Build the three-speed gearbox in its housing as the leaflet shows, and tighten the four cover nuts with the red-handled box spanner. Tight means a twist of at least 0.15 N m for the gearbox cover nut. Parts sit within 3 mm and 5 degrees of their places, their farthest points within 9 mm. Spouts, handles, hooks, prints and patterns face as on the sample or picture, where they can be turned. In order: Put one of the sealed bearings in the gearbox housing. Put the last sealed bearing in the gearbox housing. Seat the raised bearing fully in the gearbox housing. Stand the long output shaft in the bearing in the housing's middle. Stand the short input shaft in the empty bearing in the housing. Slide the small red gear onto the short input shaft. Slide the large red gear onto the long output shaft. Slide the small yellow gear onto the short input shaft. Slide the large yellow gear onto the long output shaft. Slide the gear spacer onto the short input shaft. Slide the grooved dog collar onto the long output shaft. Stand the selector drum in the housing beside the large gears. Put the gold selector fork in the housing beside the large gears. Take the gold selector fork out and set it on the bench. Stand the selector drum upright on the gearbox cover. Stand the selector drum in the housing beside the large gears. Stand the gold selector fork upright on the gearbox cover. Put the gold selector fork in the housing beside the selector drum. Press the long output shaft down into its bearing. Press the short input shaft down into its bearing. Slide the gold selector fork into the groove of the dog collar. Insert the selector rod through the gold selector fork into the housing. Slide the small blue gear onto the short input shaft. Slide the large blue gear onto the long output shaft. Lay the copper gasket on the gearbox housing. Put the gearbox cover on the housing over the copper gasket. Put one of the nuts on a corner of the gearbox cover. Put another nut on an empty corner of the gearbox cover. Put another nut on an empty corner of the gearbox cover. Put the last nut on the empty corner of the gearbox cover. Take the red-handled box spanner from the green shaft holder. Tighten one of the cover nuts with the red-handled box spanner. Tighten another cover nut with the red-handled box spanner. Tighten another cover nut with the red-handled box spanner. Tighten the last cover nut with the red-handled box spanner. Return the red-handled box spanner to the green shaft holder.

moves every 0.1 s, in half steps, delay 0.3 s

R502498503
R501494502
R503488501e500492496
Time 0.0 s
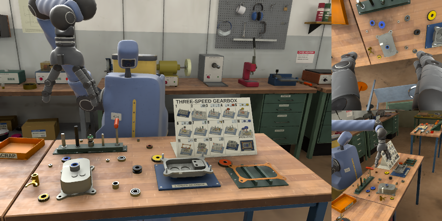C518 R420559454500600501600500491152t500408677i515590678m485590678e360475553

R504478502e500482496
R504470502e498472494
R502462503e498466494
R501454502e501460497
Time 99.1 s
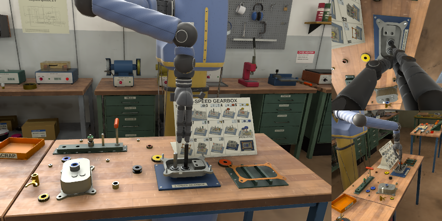C518 R520593470501600494514494401000t500521672i515527692m485527692e425472516

Rt500414498m500551485
Rt500442489i500524491m500528490
Rt500474492i500514494
Rt500489496i500512494
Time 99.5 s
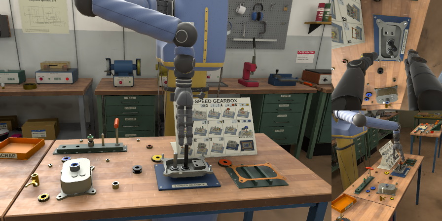C518 R520593470501600494514494401106t500445685i515575686m485573686e425472516

Rt500497499
Rm500499500
R500496504t500510501i500497498m500493500
R493496507t500515501i500491498m500487500
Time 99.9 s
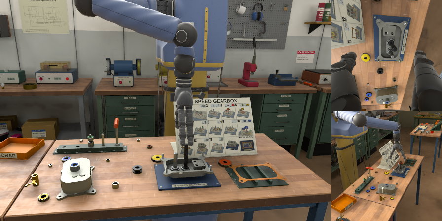C518 R520593470501600494514494401152t500406675i515588681m485593679e425472516

R481498515t500514500e478500510
R467510523t500510500i500496497m500492499e467504514
R458524532t500507501i500494498m500491499e459516522
R452534540t500506501i500491499m500490499e452522529
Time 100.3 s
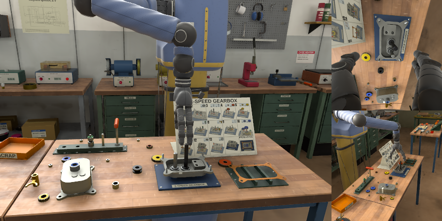C518 R519593471501600494514494401141t500418676i515581681m485582679e424472516

R451536546t500506500i500490499m500490499e447522529
R452534548t500506500i500489500m500489500e447518532
R454538554t500506500i500488500m500488500
R457528554t500506500i500488500m500488500
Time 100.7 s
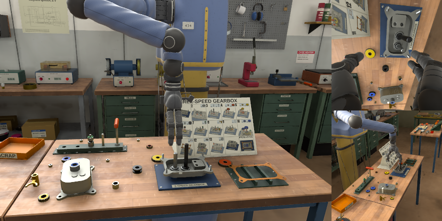C518 R509598478501600494514494401122t500427677i515572678m485570678e416474521

R458534560503498501500t500507500i500488500m500488500
R463530560t500508500i500488500m500488500
R466530562503498501500t500508500i500488497m500488495e464514528
R467530564504498502500t500509499i500488491m500488489
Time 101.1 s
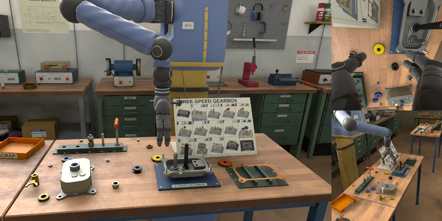C518 R499607489501600494514494401100t500434677i515558678m485557678e406478528

R473528565504498502500t500509500i500488486m500487483
R477528567504496500500t500509500i500488486m500489487
R480532568504496500500t500512492i500489491m500490493
R481536567t500512488i500490496m500490498e479522523
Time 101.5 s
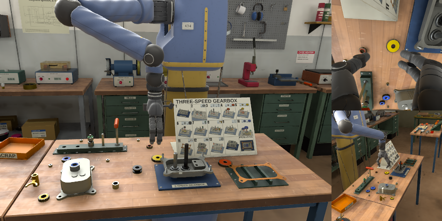C518 R491614502501600496516496401074t500444676i515542672m485540671e398481534

R487538565504498502500t500512484i500491498m500494499
R493538552t500511489m500494500
R498536537t500509494m500497500
R500528522t500507498i500498500
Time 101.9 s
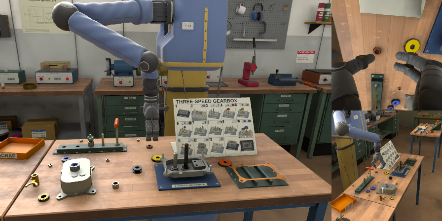C518 R486621516501600498518498402046t500459668i515529661m485527660e392486539

R499520510500498500500t500505500
R500512504t500505500
R502506503t500504499i500499499m500499499
Rt500501500i500499500m500499500
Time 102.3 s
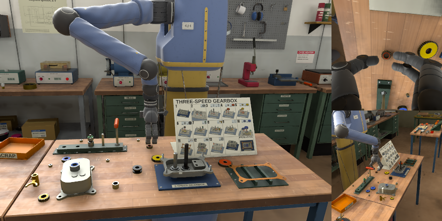C518 R486629523500600499518499402031t500470659i515524660m485524660e391491541

Rt500501500
Rt500501500i500501500m500501500
Ri500501500m500501500
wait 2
R501506502
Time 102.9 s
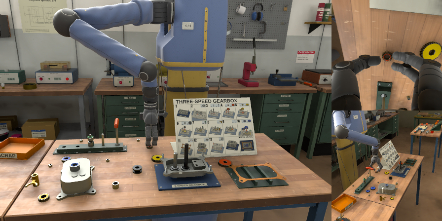C518 R485631523500600499519499402026t500475658i515523660m485523660e391493541

R498514501503500501500
R498518501e502506499
R501516502
R501510502
R502504503
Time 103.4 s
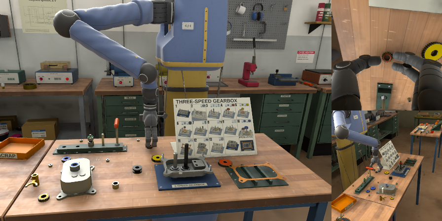C518 R485633523500600501519501402026t500475658i515524660m485524660e392494541

R502500503
hold
hold
Rt500505500i500495500m500495500
